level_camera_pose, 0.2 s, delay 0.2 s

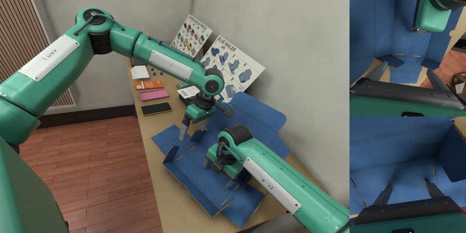R 199 558 303, 1 100 1, 67 0 -74, 89. L 108 471 428, -15 98 -14, -73 -20 -65, 110. Base. Camera 573, 6 68 73, 100 -8 0
R550639326501600501567500426089 L527618357485598486427480435110 B500500500

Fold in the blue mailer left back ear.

R550643326500600501568500426090 L525619355483597484427477435110
